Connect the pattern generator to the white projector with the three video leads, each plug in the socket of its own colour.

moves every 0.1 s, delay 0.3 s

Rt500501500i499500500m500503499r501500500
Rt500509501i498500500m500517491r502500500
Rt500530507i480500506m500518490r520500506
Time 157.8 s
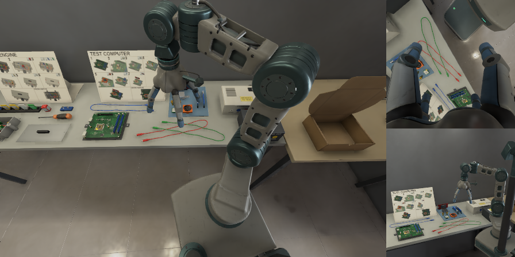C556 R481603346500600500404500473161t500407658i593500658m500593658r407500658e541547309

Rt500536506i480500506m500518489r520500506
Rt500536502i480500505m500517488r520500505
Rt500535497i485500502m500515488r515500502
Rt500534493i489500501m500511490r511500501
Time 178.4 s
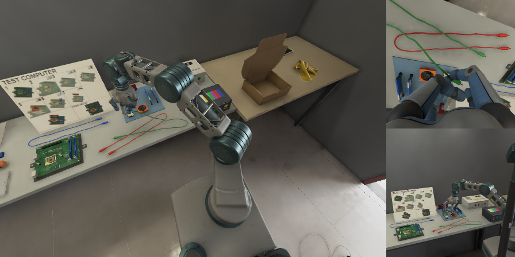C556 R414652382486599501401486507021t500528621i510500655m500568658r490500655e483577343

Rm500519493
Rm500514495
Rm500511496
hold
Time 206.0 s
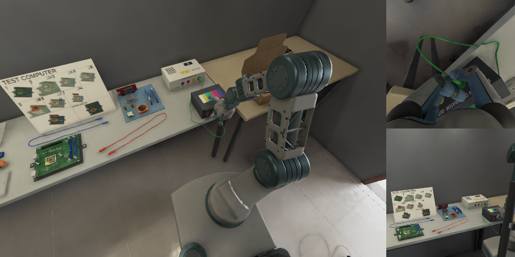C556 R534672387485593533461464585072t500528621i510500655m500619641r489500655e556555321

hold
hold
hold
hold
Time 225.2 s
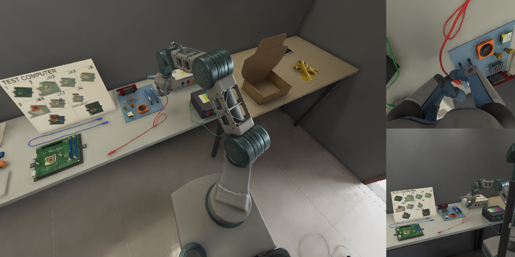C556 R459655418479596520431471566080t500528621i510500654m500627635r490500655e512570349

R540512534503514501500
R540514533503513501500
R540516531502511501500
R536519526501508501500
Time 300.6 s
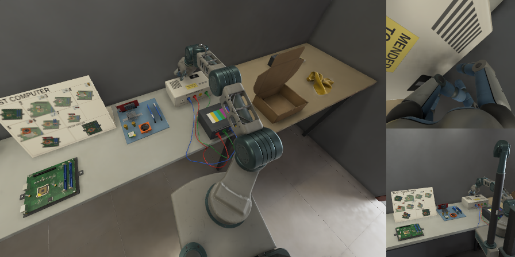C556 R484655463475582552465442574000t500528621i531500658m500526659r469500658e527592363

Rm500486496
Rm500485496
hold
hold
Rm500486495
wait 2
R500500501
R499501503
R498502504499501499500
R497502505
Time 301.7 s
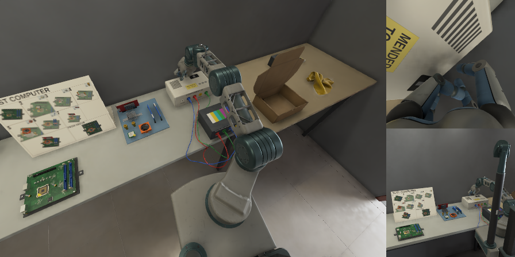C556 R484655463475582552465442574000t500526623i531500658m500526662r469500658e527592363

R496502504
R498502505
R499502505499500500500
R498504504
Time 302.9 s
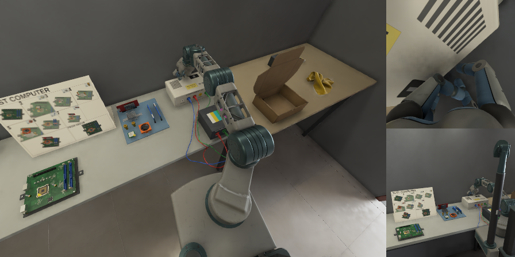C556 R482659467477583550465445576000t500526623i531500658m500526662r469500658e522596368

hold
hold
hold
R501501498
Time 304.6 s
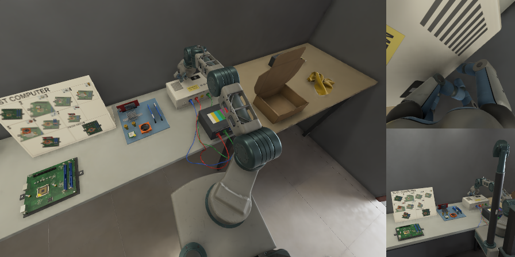C556 R484659460478585547463448577000t500526623i531500657m500526662r470500657e526593362

R517506474492501497500i498500499
R518507473492501497500i499500497r501500498
R517507474493501497500
R516508475493501497500
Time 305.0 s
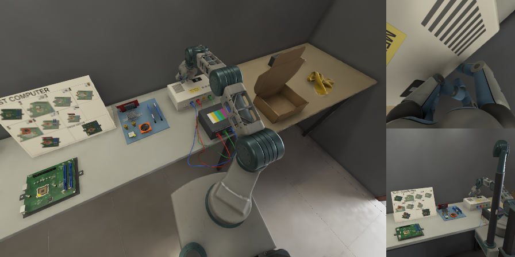C556 R487659455479588544462452579000t500526623i530500659m500526662r468500658e528590360

R514507478493501497500
R515507480
R514506482495502498500
hold
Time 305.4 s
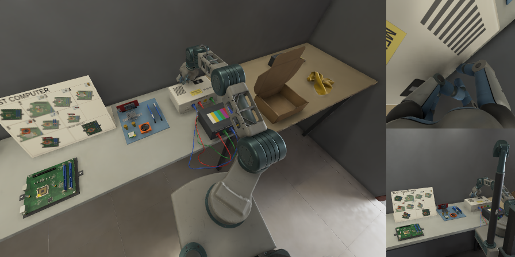C556 R488660451481590540461456581000t500526623i530500658m500526662r469500657e529588359

hold
hold
hold
hold
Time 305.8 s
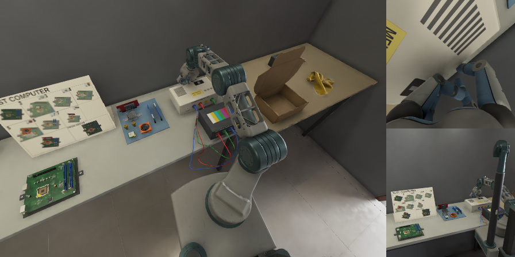C556 R489660449482591538461457581000t500526623i531500657m500526662r469500657e529587358

Ri500500501r500500501
Rr500500502
hold
Ri499500499r499500502
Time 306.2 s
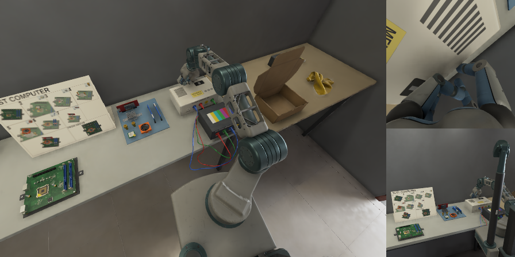C556 R490660448482591538461458582000t500526623i531500657m500526662r470500657e529587358

Ri498500498r498500502
R505506496i497500497r497500501
R503506499
R500504504
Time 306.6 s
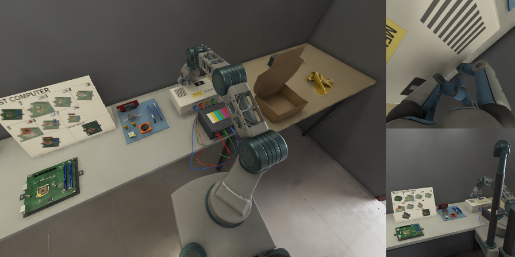C556 R490660448483591537461459582000t500526623i532500658m500526662r471500658e530587358

R497502510i499500501r497500499
R495495513i500500502r496500498
R496483508r499500499
R498476502r501500500
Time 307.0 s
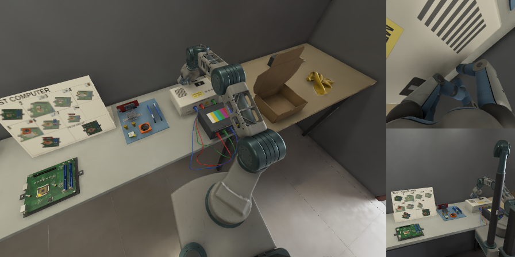C556 R490660449484592536461461583000t500526623i530500656m500526662r470500658e528587360

R500484499
R500495499
hold
R500498500
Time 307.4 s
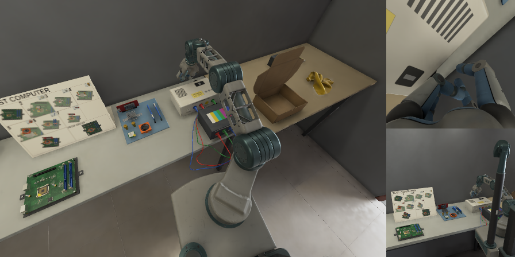C556 R489654452483592536461460583000t500526623i530500658m500526662r468500657e526587362

R500490497
R499480492
R496474477498500499500
R493473462497500498500
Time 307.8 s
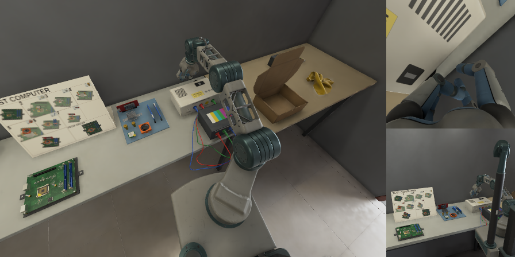C556 R489653452483592536461461583000t500526623i530500658m500526662r469500657e527586362

R491476453496500498500
R492480450496500498500
R492483450495500498500e504479470
R491483449495500498500e504482470
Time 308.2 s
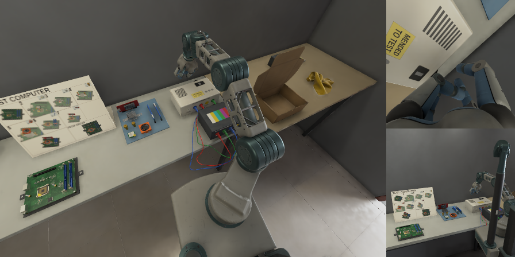C556 R487642440485593534461463584000t500526623i530500658m500526662r469500657e527578355

R491483449495499498500
R491483449495499497500
R491483449495500497500
R491483450495500498500
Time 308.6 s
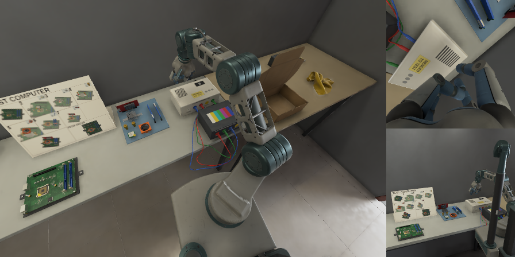C556 R483634419487595528460469586000t500526623i530500658m500526662r469500657e529568341

R492485454496500498500
R493487461496500498500
R494490470
R496493479497500499500
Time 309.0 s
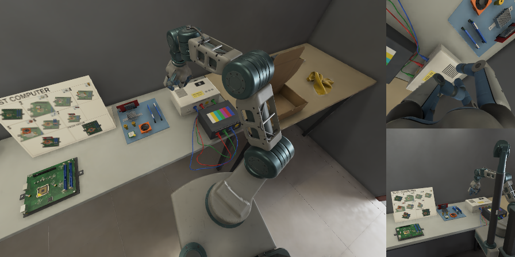C556 R479627398489597523459475588000t500526623i530500658m500526662r469500657e531560329

R499497489
R499499497
hold
hold
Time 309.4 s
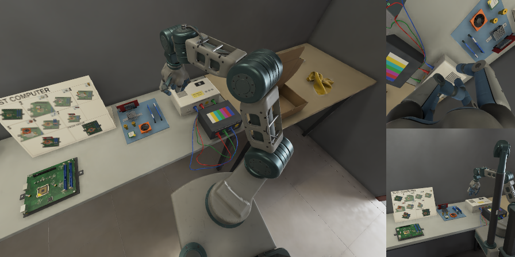C556 R477623386491598519458479588000t500526623i530500658m500526662r469500657e532556322

Rt500488514i494500500m500503498r507500500
Rt500456530i506500500m500509497r495500500
Rt500428532i519500499m500523496r481500500
Rt500432520i528500500m500528497r474500501
Rt500446506i535500500m500535498r467500500
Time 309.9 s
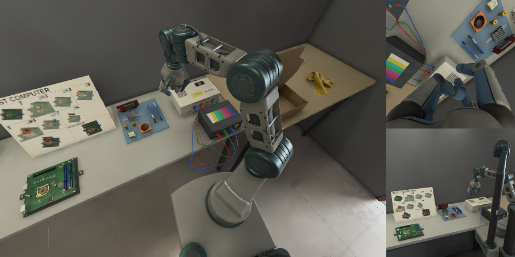C556 R477623386491598519458479589000t500525625i529500658m500526662r470500657e532556322

Rt500461502i540500499m500538499r460500499
Rt500464500i539500499m500539499r460500499
Rt500477500
hold
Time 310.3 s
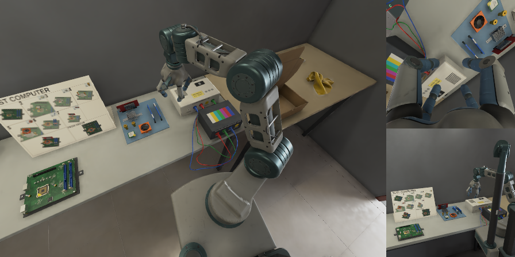C556 R477623386491598519458479589089t500446658i554500658m500554659r447500659e532556322

Rt500494498m500505499r495500499
Rt500496499
Rm500501500
hold
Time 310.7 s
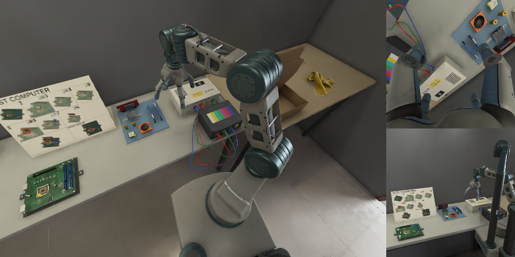C556 R477623386491598519458479589161t500411659i592500658m500591658r408500658e532556322

hold
hold
hold
hold
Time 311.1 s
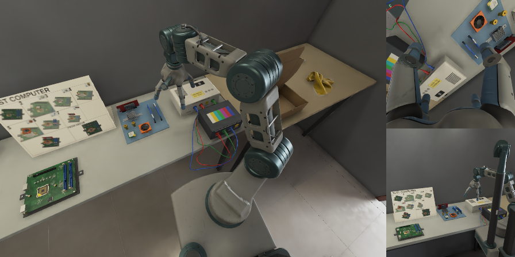C556 R477623386491598519458479589161t500406658i593500657m500593658r407500657e532556322

hold
hold
hold
hold
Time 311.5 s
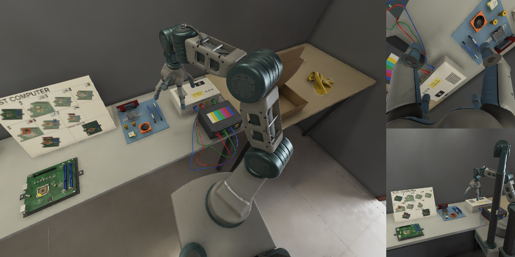C556 R477623386491598519458479589161t500406658i593500657m500594658r407500657e532556322

hold
hold
hold
hold
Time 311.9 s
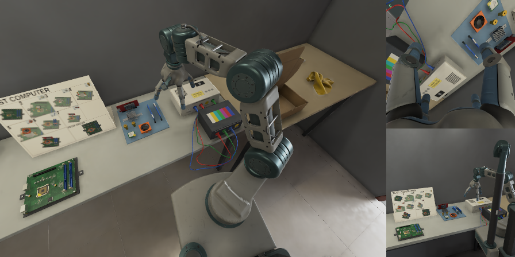C556 R477623386491598519458479589161t500406658i593500657m500594658r407500657e532556322

done
